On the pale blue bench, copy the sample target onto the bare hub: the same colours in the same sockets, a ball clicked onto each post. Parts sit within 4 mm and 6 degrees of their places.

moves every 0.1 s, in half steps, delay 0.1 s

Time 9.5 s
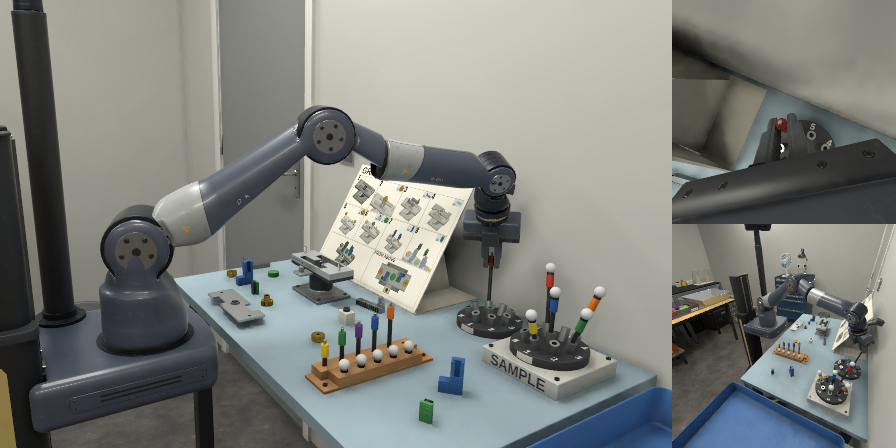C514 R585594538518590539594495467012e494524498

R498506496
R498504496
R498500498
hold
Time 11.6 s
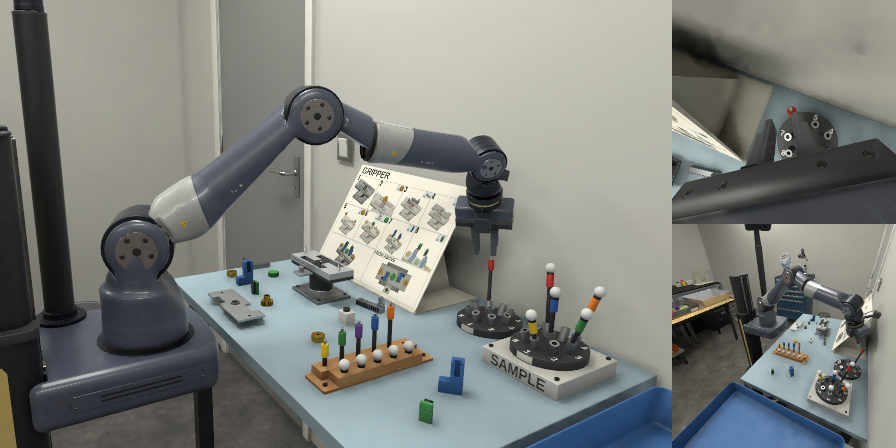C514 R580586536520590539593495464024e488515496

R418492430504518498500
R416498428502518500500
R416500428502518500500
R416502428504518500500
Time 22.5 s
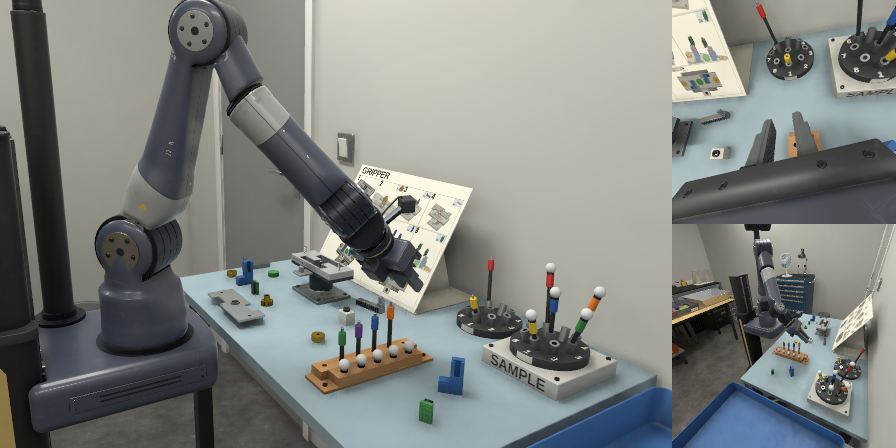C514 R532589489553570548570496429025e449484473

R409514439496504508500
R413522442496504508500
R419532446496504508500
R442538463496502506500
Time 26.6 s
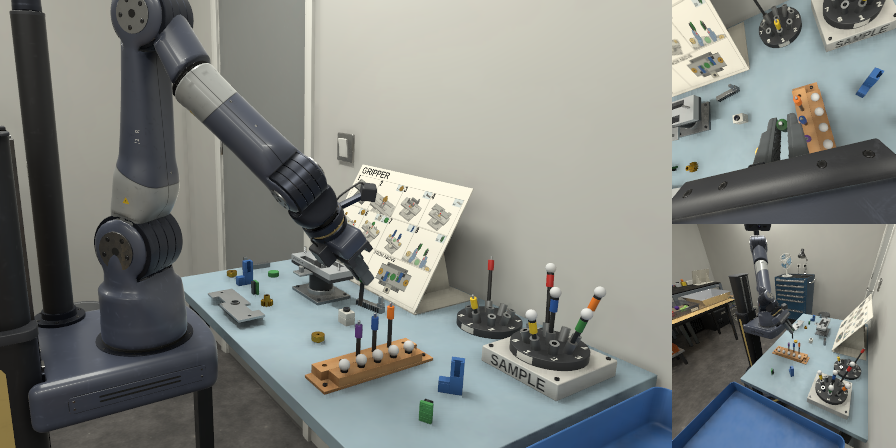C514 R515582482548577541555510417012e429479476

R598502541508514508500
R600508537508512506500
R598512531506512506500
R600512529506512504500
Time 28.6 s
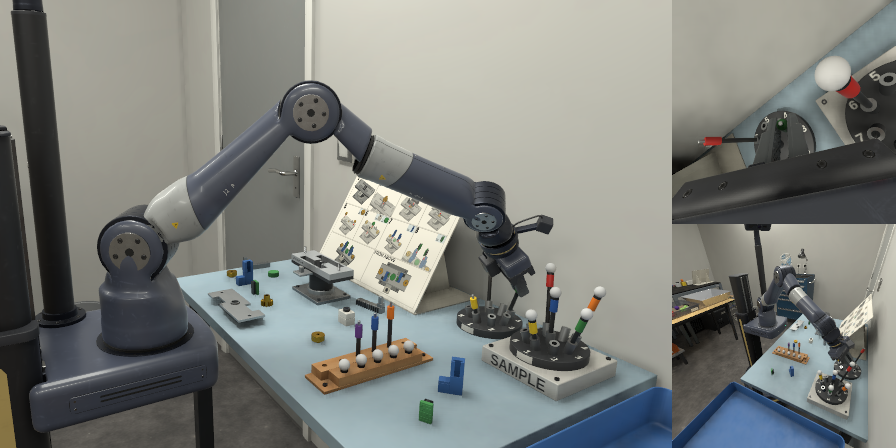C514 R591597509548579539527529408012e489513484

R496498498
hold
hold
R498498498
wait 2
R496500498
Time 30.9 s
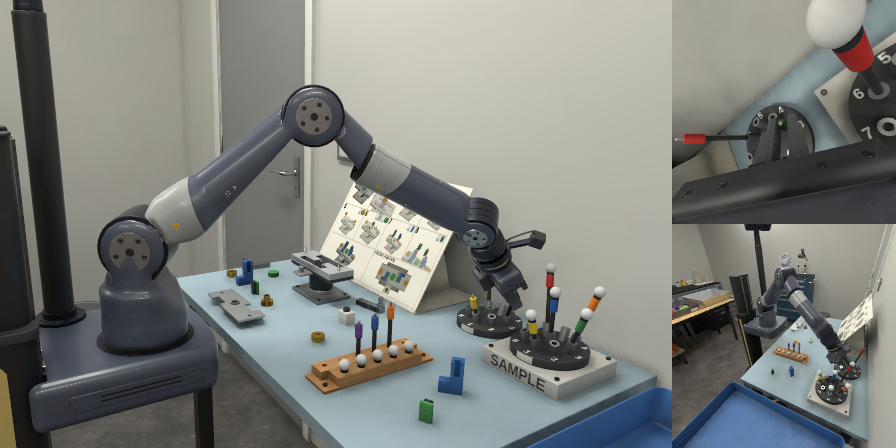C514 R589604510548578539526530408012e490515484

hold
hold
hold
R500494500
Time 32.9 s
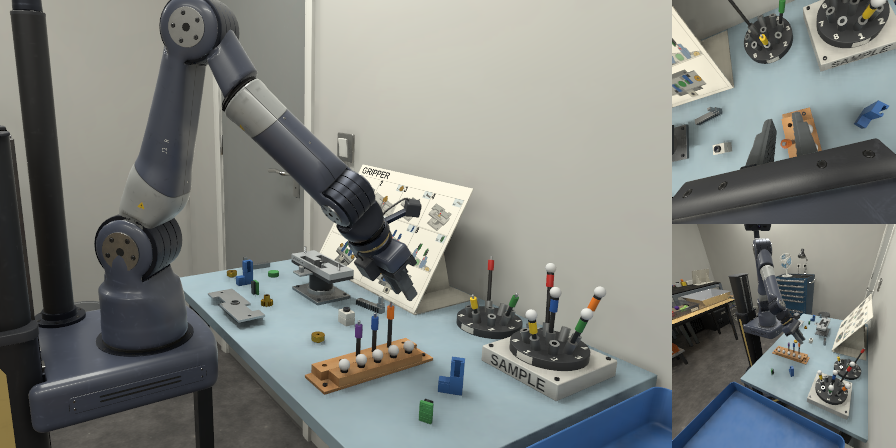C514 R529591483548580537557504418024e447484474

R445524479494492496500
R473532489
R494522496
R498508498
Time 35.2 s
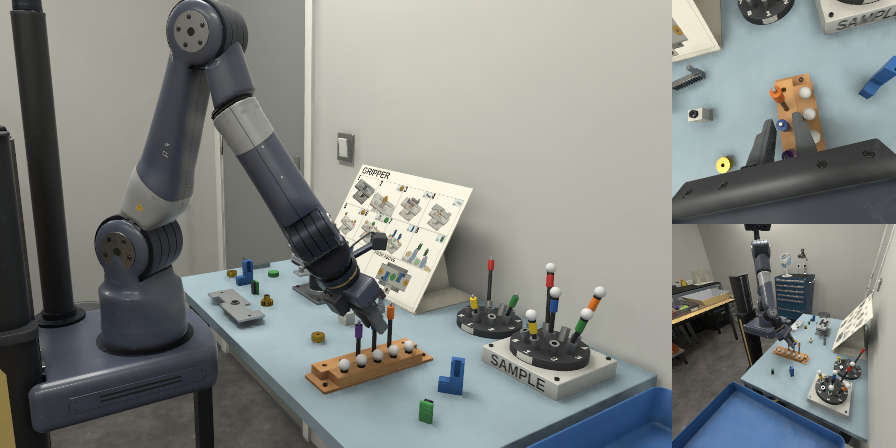C514 R519605479548580536562499421023e451486470

hold
hold
hold
R500488500
R500470500
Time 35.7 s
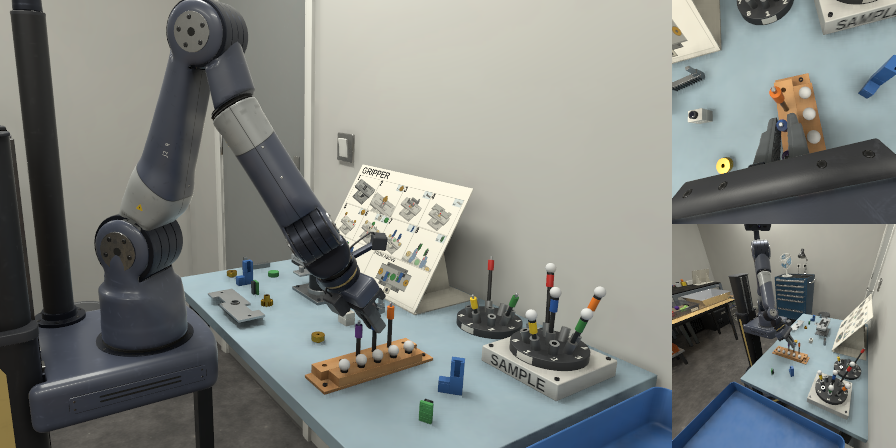C514 R519605479548580536561499421012e451486470

R500452508500498500500
R499442524500496500500
R506440548502494500500
R518448571502492500500
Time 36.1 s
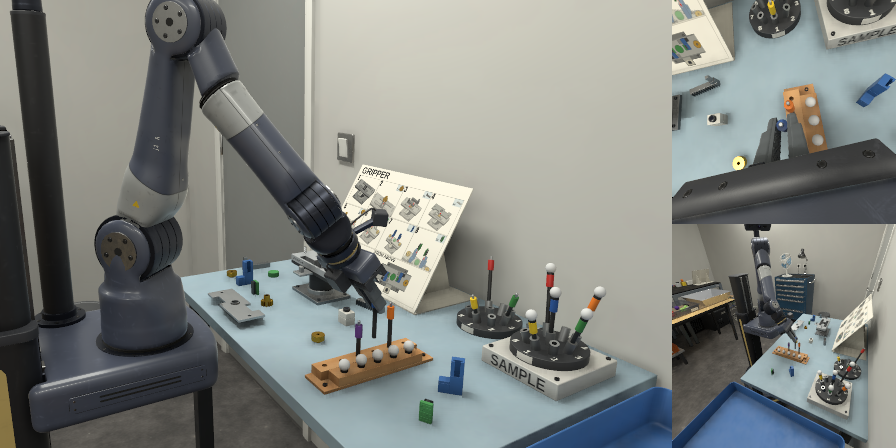C514 R519594483548580537562499422012e442482474

R538458578500492500500
R566470571500492500500
R585480558502494502500
R593482551502494500500
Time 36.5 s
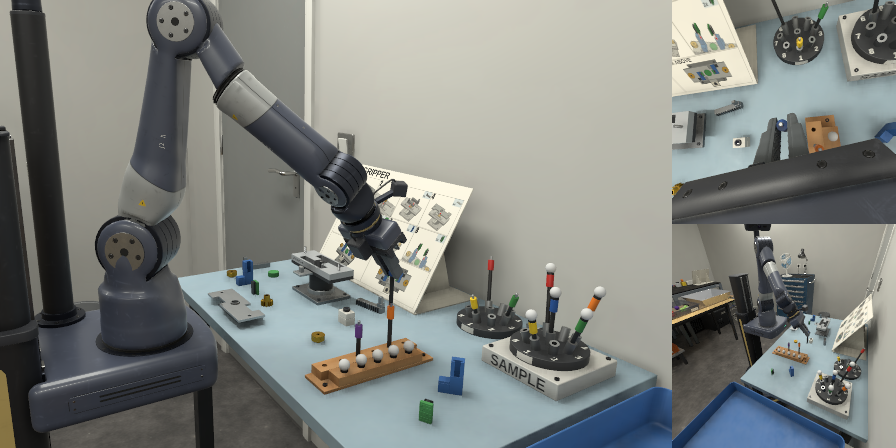C514 R530586499545580540567499426012e441482479

R597484549
R596486545502496500500
R598486543502496500500
R600488541
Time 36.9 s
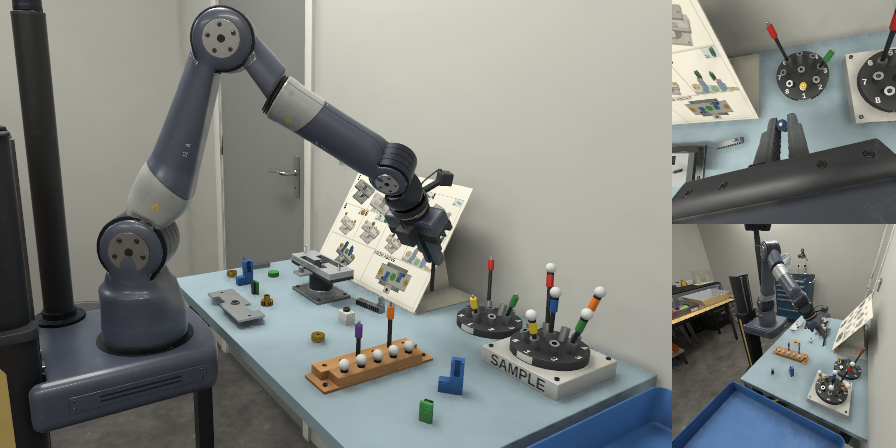C514 R551582509543580542569500428012e455487482

R598492539500498498500
R600498539500496498500
R590514536
R576540530502498500500
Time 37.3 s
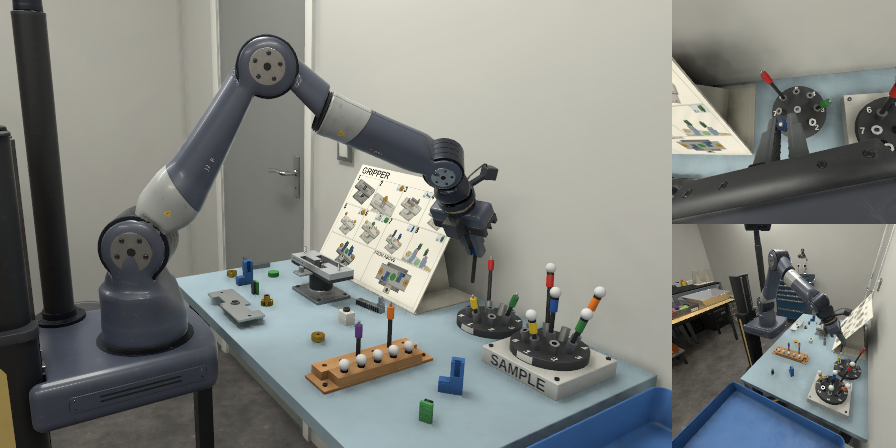C514 R573581518542580542571500430012e471497486

R551554519
R522552507
R504534500
R498514496500500498500
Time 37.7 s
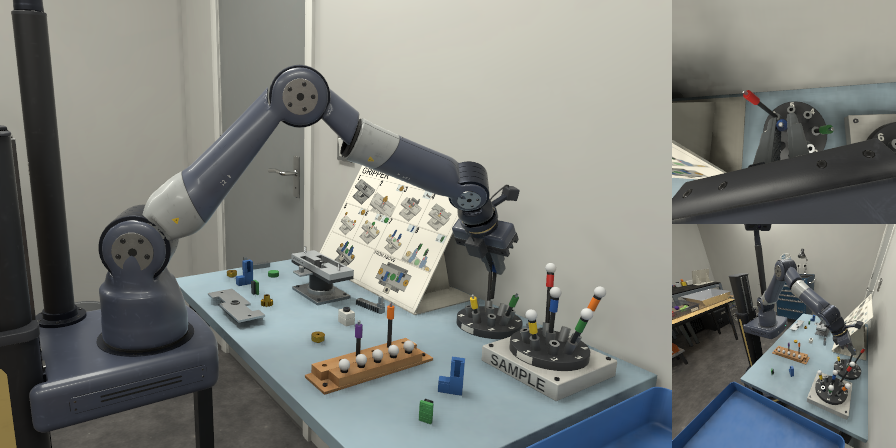C514 R582591522541580543572501430012e483508488

hold
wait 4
R496498500
hold
R496496498
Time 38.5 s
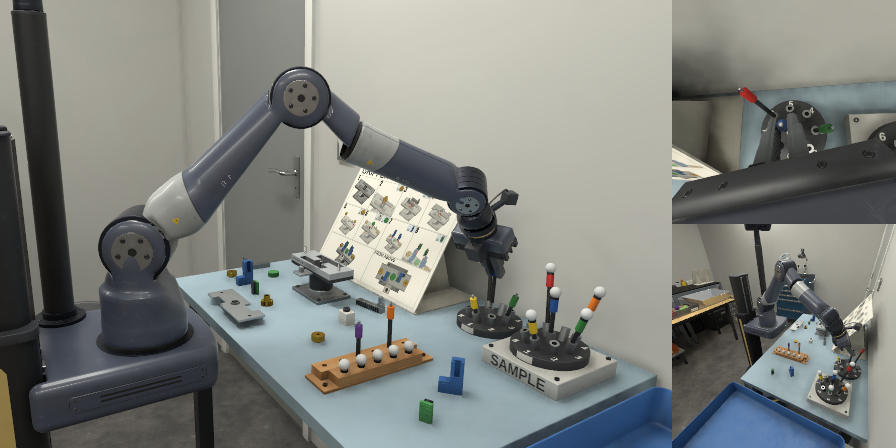C514 R582593521542580543572500430012e484508488

hold
R498498498
hold
R498504500
R496508500
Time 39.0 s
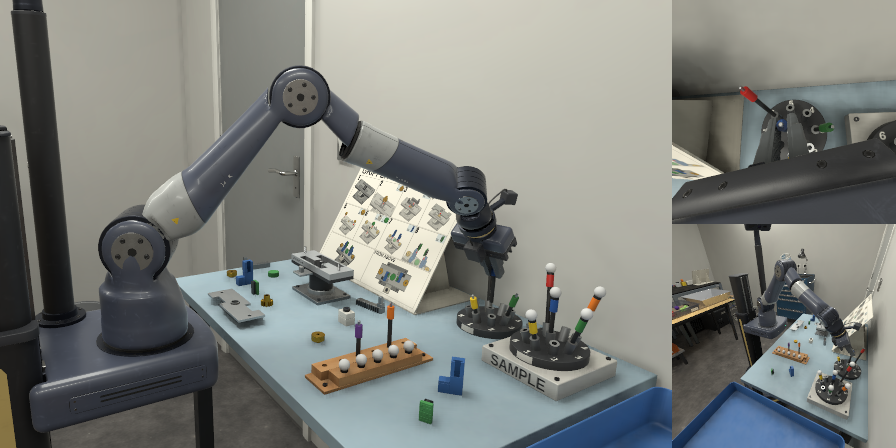C514 R582593521542580543572500430012e483508488

R496508500500500498500
R498508500
R498510500
R498510500
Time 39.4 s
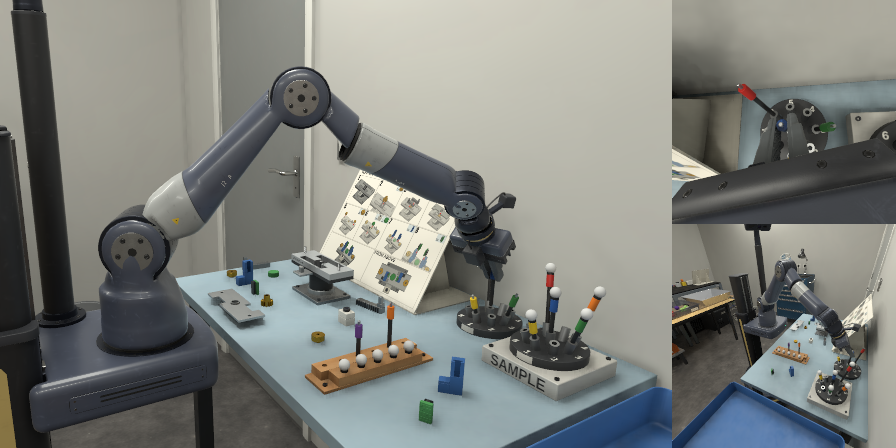C514 R582595521543579543572499430012e484508488

R498510500
R498512500
R498512500
R498508500
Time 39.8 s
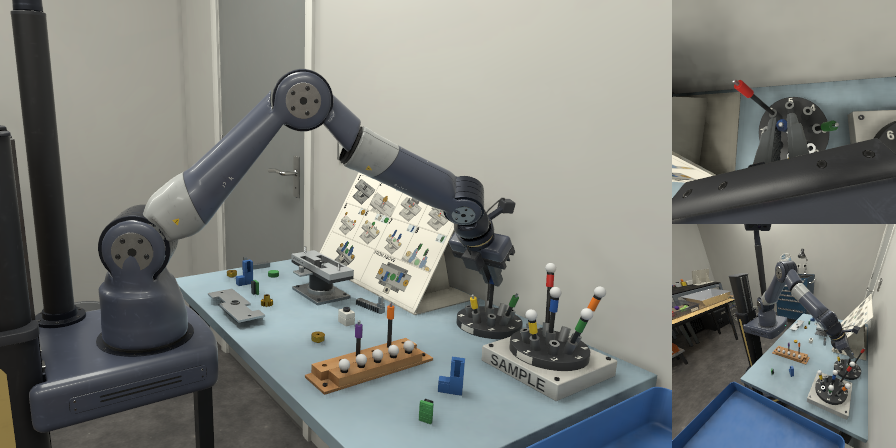C514 R582597522542580543572500430012e485509488

R498508498
R498510498
R498508500
hold
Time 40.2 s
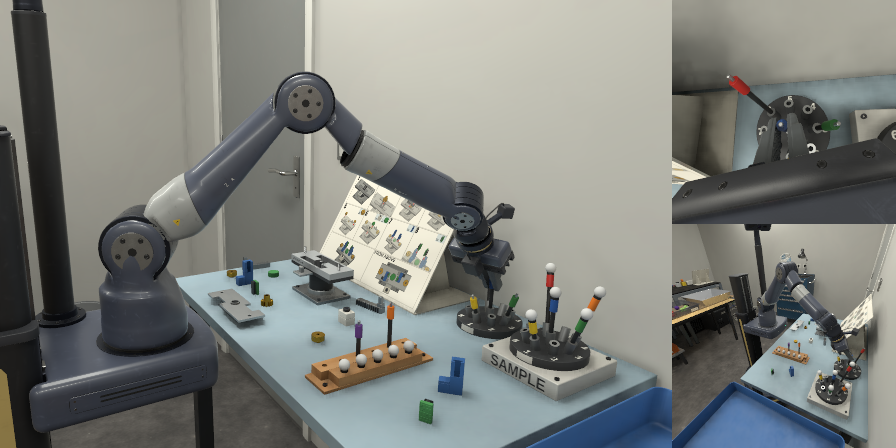C514 R582600522543579543572499430012e486510488

hold
R498498498500500500512
hold
hold
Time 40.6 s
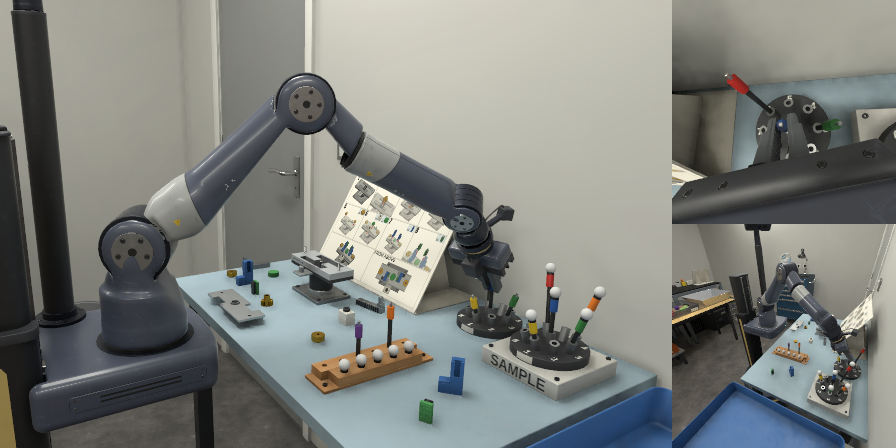C514 R582601522543580543572499430016e486510489

hold
R498496500
R498480500
R498460498
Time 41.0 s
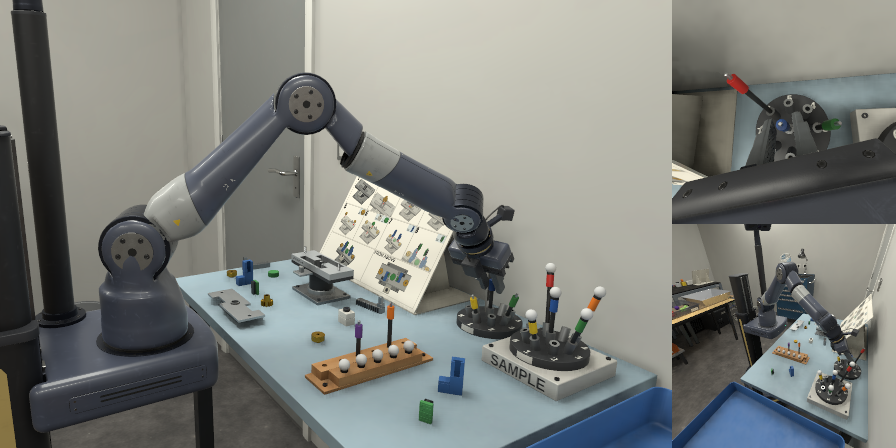C514 R582600522543580543572499430024e486510489

R479450485
R452452468502500498500
R430462453504502496500
R419476444506502496500
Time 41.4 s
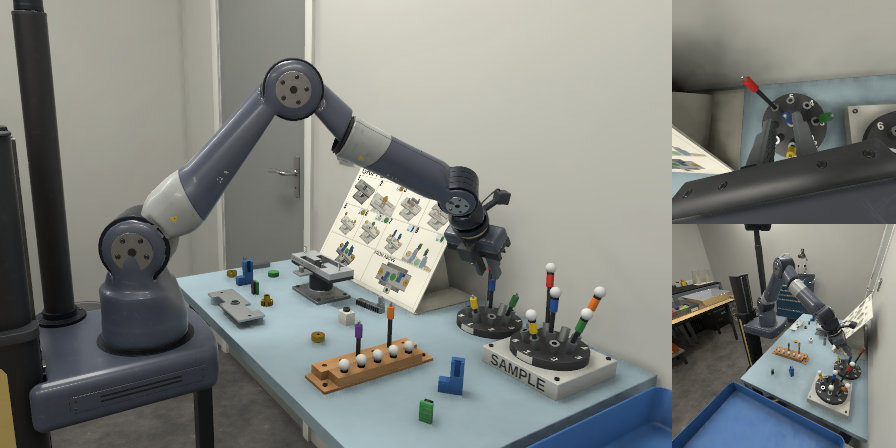C514 R577591518543579543572499430024e479503486

R415486440506502496500
R413492438506502496500
R411494438506500496500
R411494440504500496500
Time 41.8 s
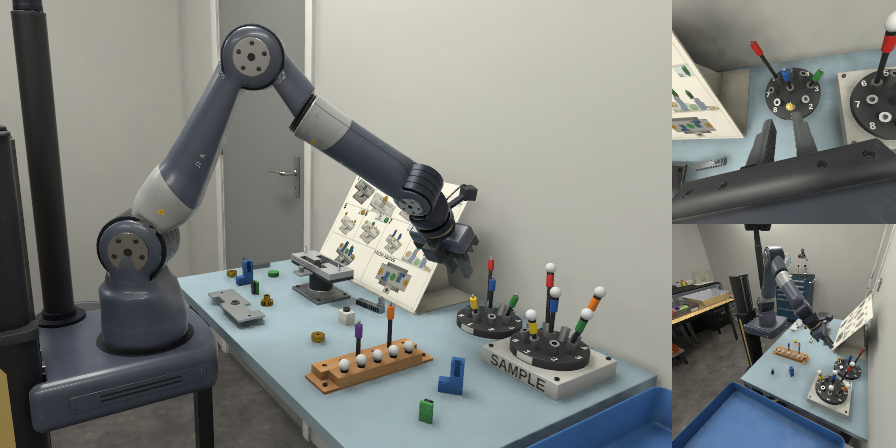C514 R558588506547575546570500429024e465492480

R411496440504502496500
R411500440506502496500
R417506442506500498500
R421514446504500498500
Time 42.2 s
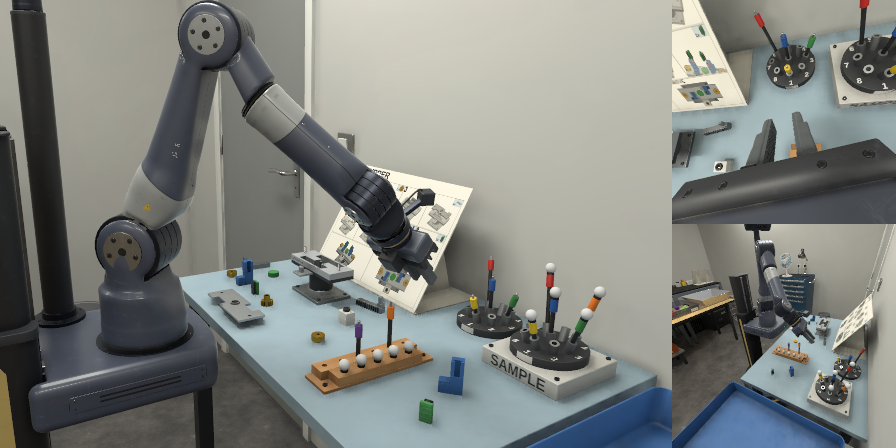C514 R539587493551572548570499428024e452486474

R444524461502500498500
R471532479
R490526493
hold
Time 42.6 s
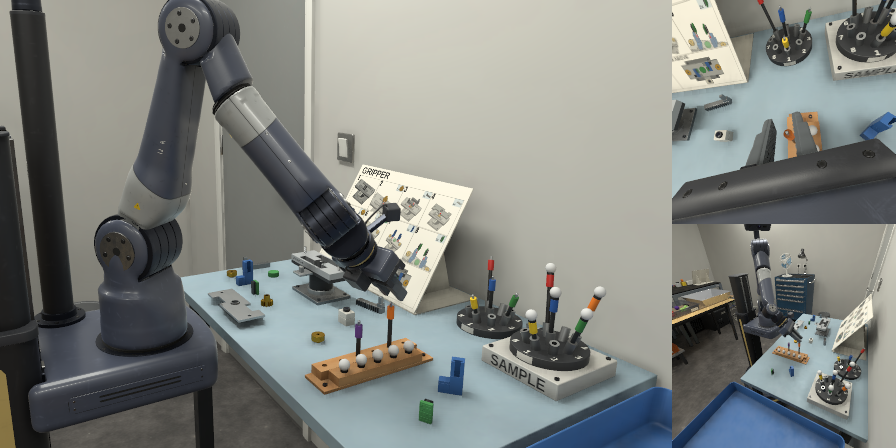C514 R526592484552569550569500428024e448485470

hold
hold
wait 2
R500500502
hold
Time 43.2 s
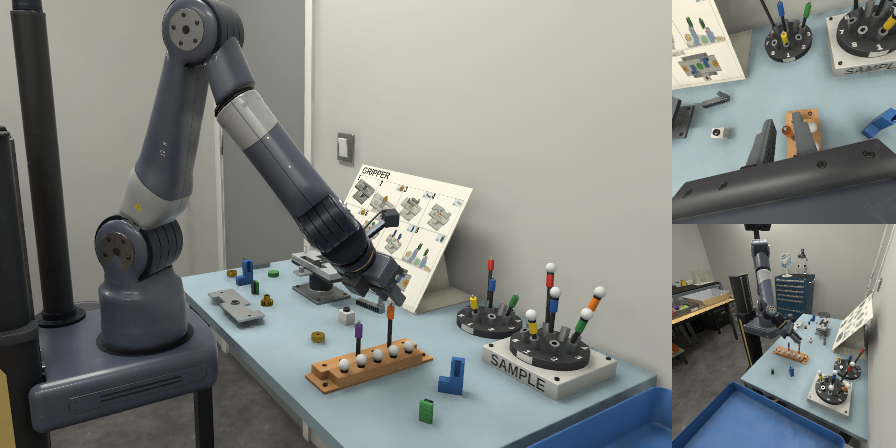C514 R526593484551570550569500428024e449485470

R500500500
hold
R500500500
hold
R498512500502500498500
R498528500
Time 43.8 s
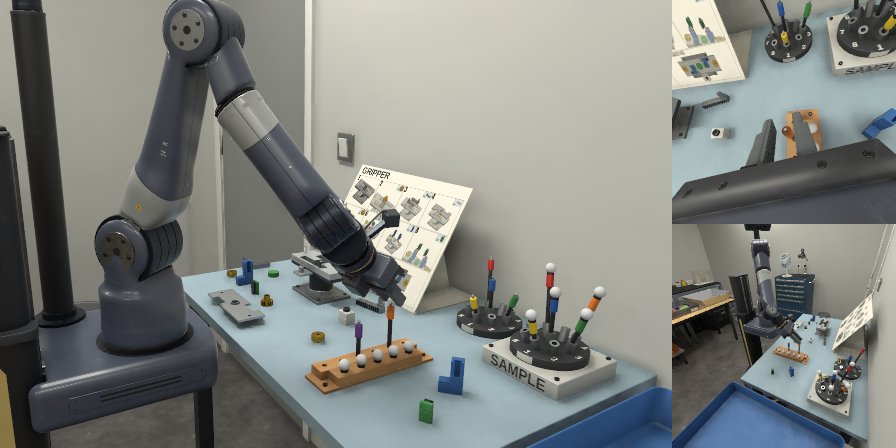C514 R526594484551570550570500428024e450485470

R498536500500500498500
R498532500
R498520500
hold
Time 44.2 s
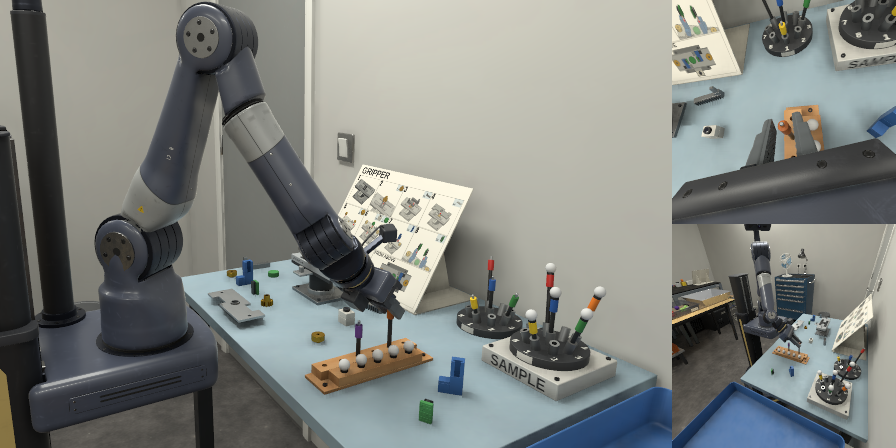C514 R526600484552569550570499428024e455488468

hold
hold
R500498500500500500476
hold
hold
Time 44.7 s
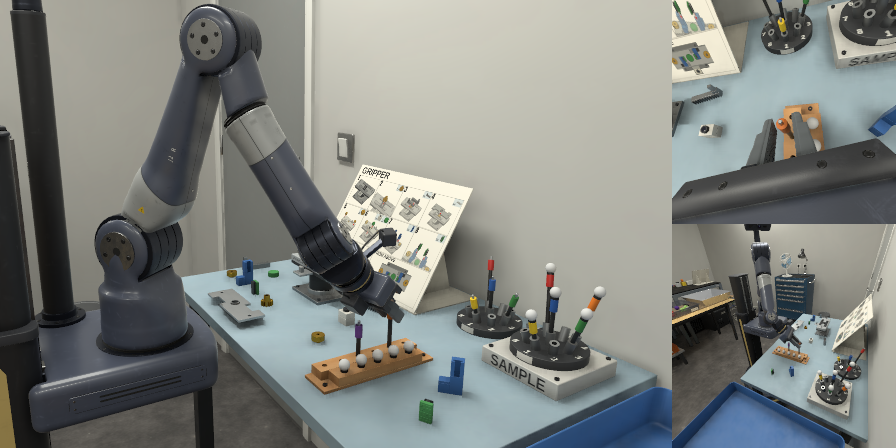C514 R526601484553569550569499428018e456488468

hold
R500492500
R500476500
R502454502
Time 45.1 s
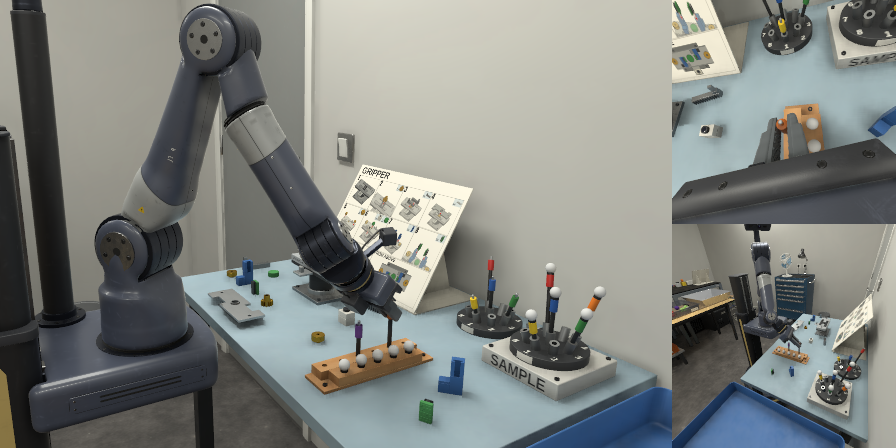C514 R526600484553569550570499428012e456488468

R510436505500502502500
R525428513500504504500
R549432526500508506500
R574444536500510508500
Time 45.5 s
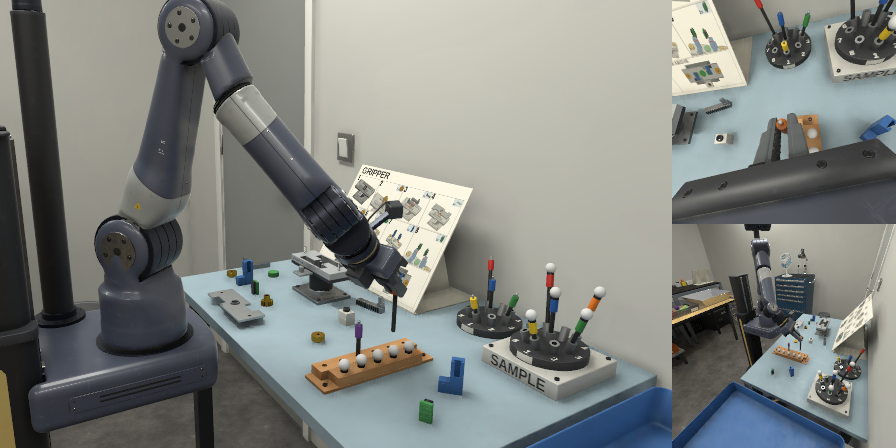C514 R529588485552570549568500427012e446484472

R586464544501512510500
R595478547501514512500
R597486549501516512500
R597492549501516510500
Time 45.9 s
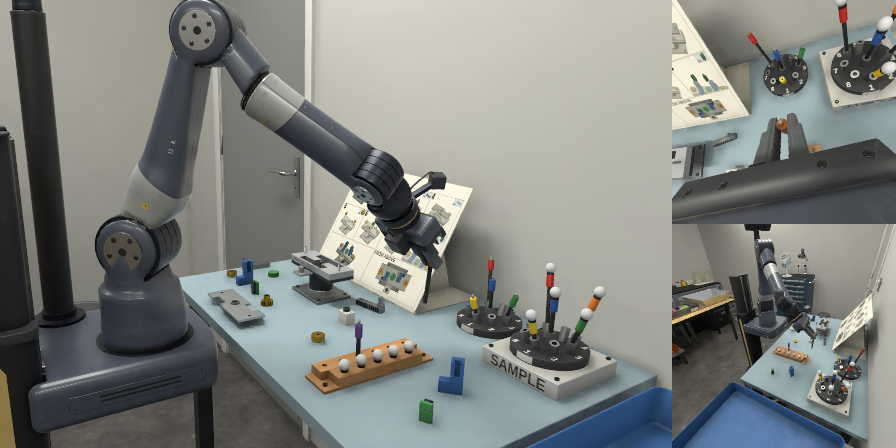C514 R547579494551574544561505421012e452485476

R595498547501514510500
R595502547501514512500
R595508547501516512500
R593512547501516512500
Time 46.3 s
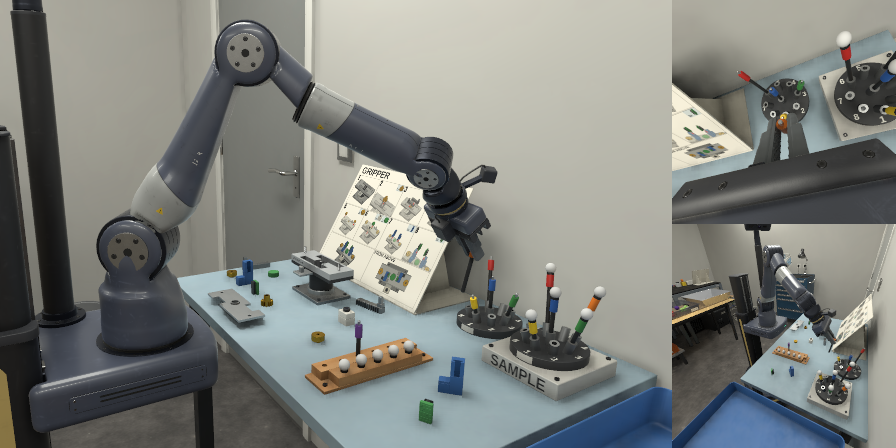C514 R566578504548578539553510416012e467493481

R595516549501514512500
R589520548501514510500
R584530546501514510500
R564536537500512508500
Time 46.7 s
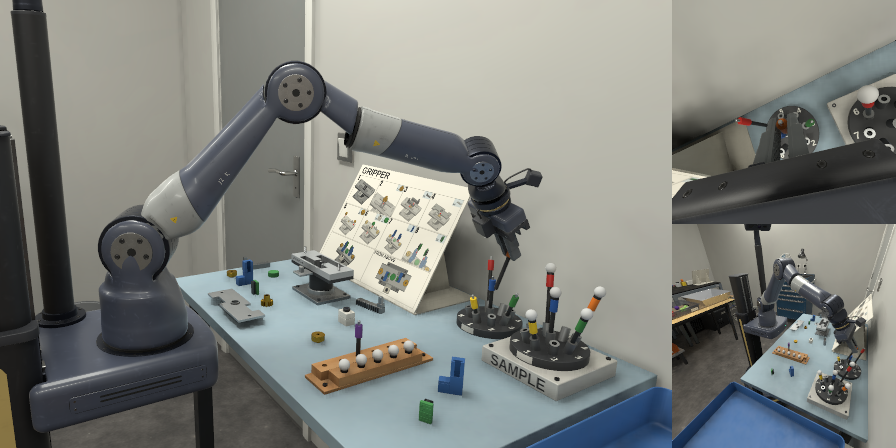C514 R590581516544583533540515410012e484508488

R533542524
R506532510502502500500
R496516502502502500500
hold
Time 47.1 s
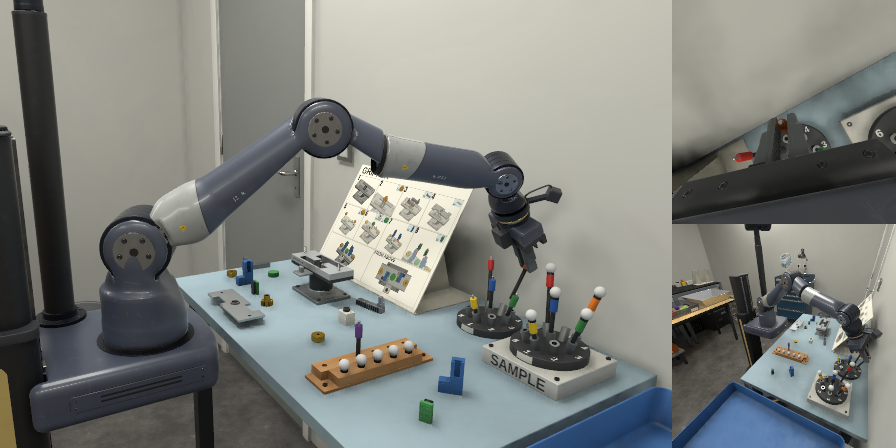C514 R599590522543585531535517408012e493520492

hold
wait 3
R498496498
hold
hold
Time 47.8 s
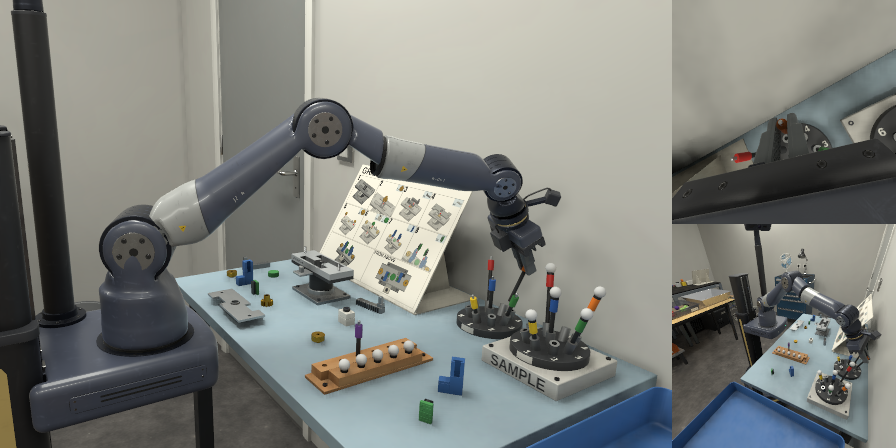C514 R598590522543585531534517408012e493520492

hold
R498498498
R500500494
R499502490500500498500
R499502488
R501502488500500498500
